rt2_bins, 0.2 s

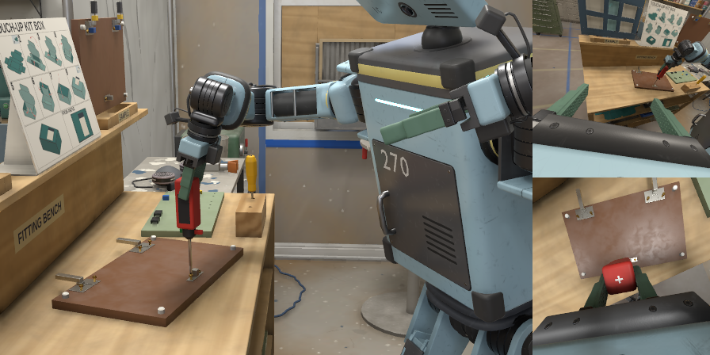R 425 -328 224, 20 -18 -96, -64 -77 1, 42. L 329 332 461, 61 -69 -39, -76 -66 -1, 110. Base. Camera 790 1025 600, -36 -90 -24, -93 37 0

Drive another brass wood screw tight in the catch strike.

0 128 128 127 128 128 128 179 128 128 128 128 128 128 0 128 128 128
